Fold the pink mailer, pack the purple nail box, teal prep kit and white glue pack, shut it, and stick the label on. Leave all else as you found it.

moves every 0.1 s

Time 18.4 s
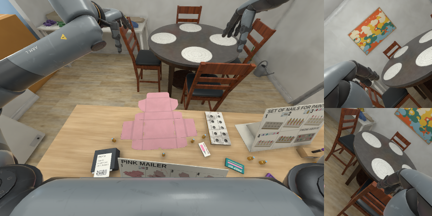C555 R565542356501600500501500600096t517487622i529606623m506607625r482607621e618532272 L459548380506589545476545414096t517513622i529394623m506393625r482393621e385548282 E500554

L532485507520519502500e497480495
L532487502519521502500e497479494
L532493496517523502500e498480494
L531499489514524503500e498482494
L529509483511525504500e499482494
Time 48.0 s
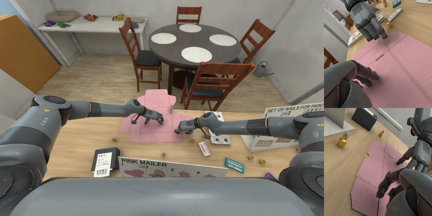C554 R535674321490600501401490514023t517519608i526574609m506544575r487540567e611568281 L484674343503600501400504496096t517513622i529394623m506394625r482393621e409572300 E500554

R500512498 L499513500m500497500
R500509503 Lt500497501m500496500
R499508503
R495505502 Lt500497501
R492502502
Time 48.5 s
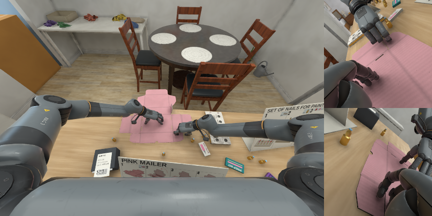C555 R533677321490600501401490514023t517519608i526574609m506544575r487540567e610571281 L484674343503600501400503495096t517513622i529394623m506393625r482393621e409571300 E500554

R491502502 Lm500497500
R493502502t500499500
R496502502
R499500502
R500495502
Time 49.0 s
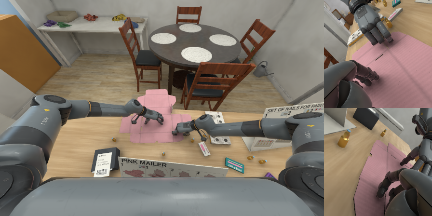C555 R531677321490600501401490513024t517518608i526574609m506544575r487540567e609571282 L484674343503600501400503495096t517513622i529394623m506393624r482393621e409571300 E500554

R500490502
R499488502
R498488502 Lm500497501
R497488503 Lt501497501
R494488503
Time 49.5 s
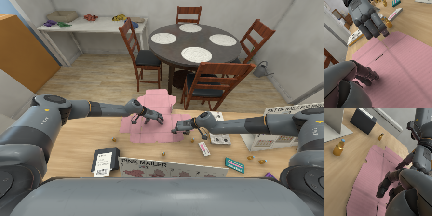C555 R529670321490600502401490514024t517518608i526574609m506544575r487540567e610566283 L484674343503600501400503495096t517513622i529394623m506393624r482393621e409571300 E500554

R493488502
R493490502
R496495502
hold
Lm500497501
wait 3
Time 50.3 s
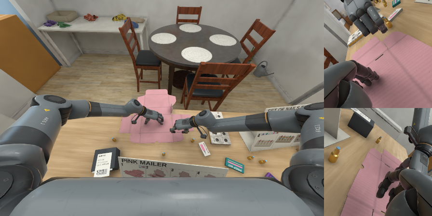C555 R527666321490600501401490514024t517518608i526574609m506544575r487540567e610562285 L484674343503600501400503496096t517513622i529394623m506393624r482393621e409571300 E500554

R501502504
R501502505
R501502504
hold
hold
R517498503
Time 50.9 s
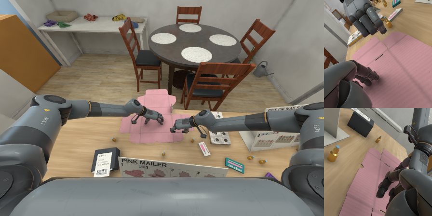C555 R527666321490600501401490514024t517518608i526574609m506544575r487540567e610563285 L484674343503600501400503496096t517513622i529394623m506393624r482393621e409571300 E500554

R531496504
R524497503
hold
R501501503
Lt500496501
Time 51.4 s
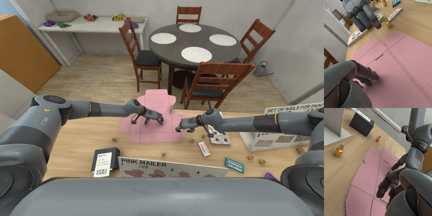C555 R535664322490600502401490514024t517518608i526574609m506544575r487540567e614560281 L484674343503600501400503496096t517513622i529394623m506393625r482393621e409571300 E500554

R500505503
R498521502
R497535501
R498531501 Lt501495501
R499517502500501500500
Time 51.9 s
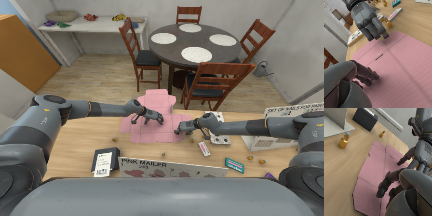C555 R534675321490600501401490513024t517518608i526574609m506544575r487540567e611569281 L484674343503600501400503495096t517513622i529394623m506393624r482393621e409571300 E500554

R500510502
R500509502 Lt501494502
R496506502
R492504502t500501500 Lt501494502m500498501
R489504501 Lm500498501
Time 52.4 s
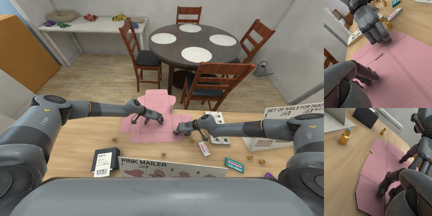C554 R533678322491600501402491515024t517518607i526574609m506544575r487540567e609571282 L484674343503600501400503496096t517512622i529394623m506392625r482393621e409571300 E500554

R490503501 Lt501493501
R494503501 Lm500498501
R496502501 Lt501494501
R497498501 Lt501495501
R497492502t501501500 Lt501497500m500499501
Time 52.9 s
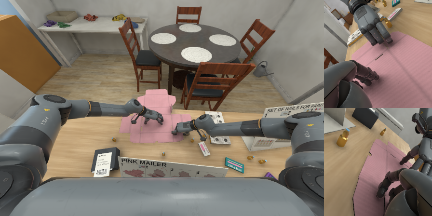C555 R530677321491600502401491514025t516517608i526574609m506544575r487540567e608571283 L483674343502600501400502496096t517511622i529394623m506392625r482393621e409571300 E500554

R496488502t501502500
R495487501
R494487501t501503499 Lt500496501
R492487502 Lt500496501m500499501
R490487501t502504498
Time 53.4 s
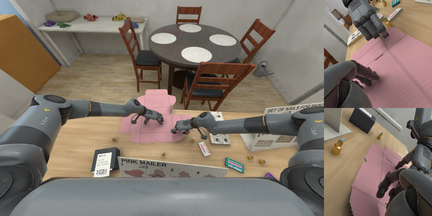C555 R529670321491600502402491515026t517516609i526574609m506544575r487540567e610565284 L484674343502600501400502496096t517512621i529394623m506393625r482393621e409571300 E500554

R489488501
R491494501t502505498
hold
hold
R497502501t501504500
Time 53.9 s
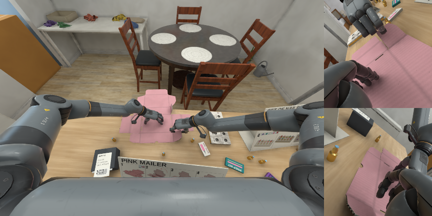C555 R526666321491600502401491514024t517518607i526574609m506544575r487540567e609562286 L484674343502600501400502496096t517512621i529394623m506393625r482393621e409571300 E500554

Rt501504500
R494500501
R491496500
R488495500
R487496500t501504501
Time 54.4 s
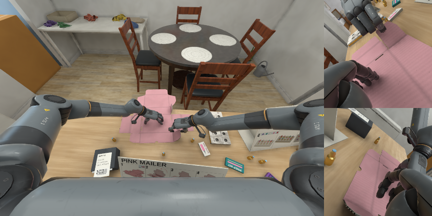C555 R524664321491600502401491514023t517519606i526574609m506544575r487540567e609561287 L484674343502600501400502496096t517512621i529394623m506393624r482393621e409571300 E500554

R495497498500500502500t501503501
R510497495500500504500t501503502
R523507495500500507500 Lm500499501
R532522500501500509500t500498501 L500513500
R526532502501500509500t499497500
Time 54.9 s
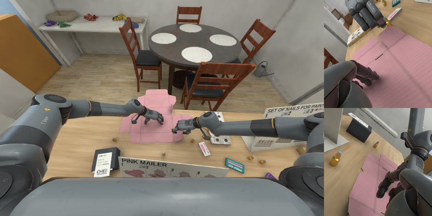C555 R531666319482598503403482514021t518522608i526574609m506544575r487540567e615566277 L484674343502600501400502496096t517512621i529394623m506392624r482393621e409571300 E500554

R511531503501501508500 Lm500500501
R494521502501501505500
R483510502500500502500
R480497502
R483487502
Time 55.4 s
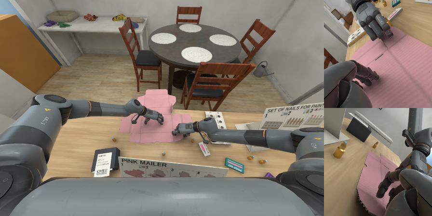C555 R527674319474597504404474514023t517519608i526574609m506544575r487540567e612577273 L484674343502600501400502496096t517512621i529394623m506393624r482393621e409571300 E500554

R484483502
R481485501
R478489501 L499513500
R476493502t500499499
R475496502
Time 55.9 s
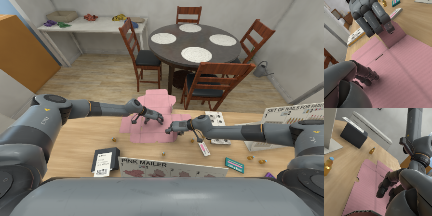C555 R516666319474597504404474514024t517519608i526574609m506544575r487540567e610574278 L484674343502600501400502496096t517512621i529394623m506393624r482393621e409571300 E500554

R474499501t501500500
R474504501 Lm500500502
R475509501
R478514502
R482517502
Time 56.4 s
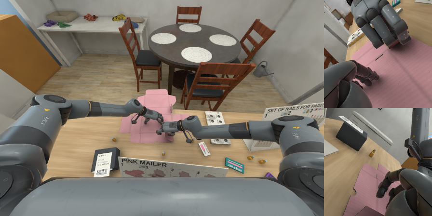C555 R503669318474597504404474514024t518518608i526574609m506544575r487540567e603579284 L484674343502600501400503496096t517512621i529394623m506393625r482393621e409571300 E500554

R489518502
R495516502
R498511502 Lm500500501
hold
R503495502
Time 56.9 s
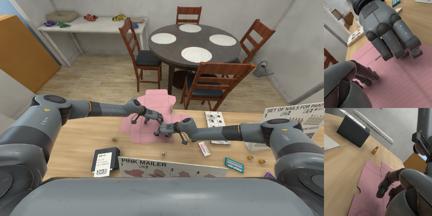C554 R499674318475597504404474514023t518519607i526574609m506544575r487540567e599584285 L484674343502600501400502496096t517512621i529394623m506393625r482393621e409571300 E500554

R508478503t499499501
R520466504
R534464504
R541475511499500497500
R542489522498499493500
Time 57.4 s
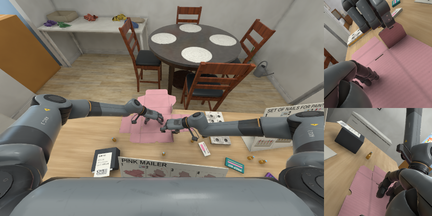C554 R512659320476597504404476514024t517518608i526574609m506544575r487540567e609568283 L484674343502600501400502496096t517512621i529394623m506393625r482393621e409571300 E500554

R541498530498499490500 Lt500496501
R542500533498500489500
R540504531498500492500
R537510527
R535514525499500499500
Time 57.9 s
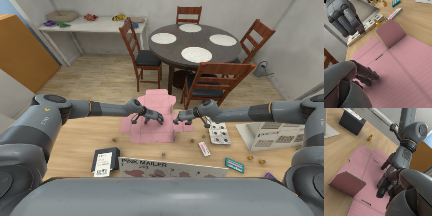C555 R534660334490599502401490514024t517518608i526574609m506544575r487540567e609557287 L484674343502600501400502496096t517512621i529394623m506393625r482393621e409571300 E500554

R533514525
R533515525
R532515524
R527521521
R517531516
